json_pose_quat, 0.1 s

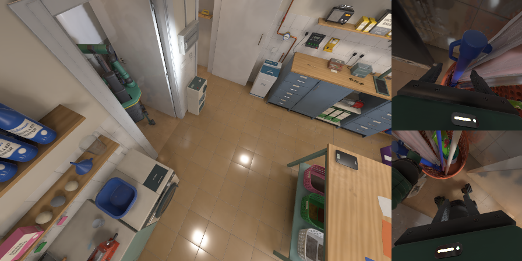R 372 -110 679, 0 0 -100, -17 -98 0, 40. L 604 66 405, 41 25 -88, 52 -85 0, 82. Base. Camera -1878 -38 2335, 38 -29 -88, -59 -81 1
{"right": {"position": [0.372, -0.110, 0.679], "rotation": [0.000, -0.996, 0.087, 0.000], "gripper": 0.040}, "left": {"position": [0.604, 0.066, 0.405], "rotation": [0.065, -0.933, -0.263, -0.236], "gripper": 0.082}, "base": [0.000, 0.000, 0.000]}

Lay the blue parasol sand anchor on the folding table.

{"right": {"position": [0.372, -0.110, 0.678]}, "left": {"position": [0.608, 0.068, 0.404], "rotation": [0.063, -0.933, -0.263, -0.238]}, "base": [0.000, 0.000, -0.001]}
